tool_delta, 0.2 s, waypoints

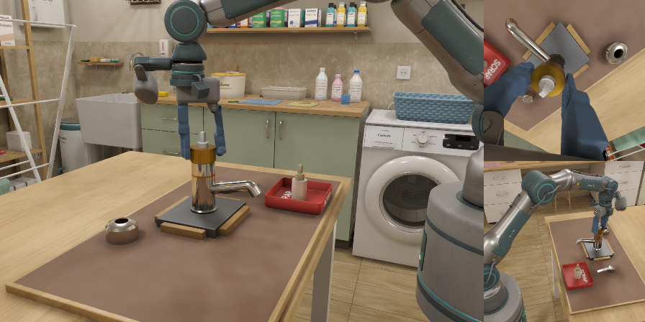R -102 195 775, 0 100 0, -99 0 -15, 51. Camera 354, 0 26 96, 100 -1 0

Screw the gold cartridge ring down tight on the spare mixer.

R489498500499500550490
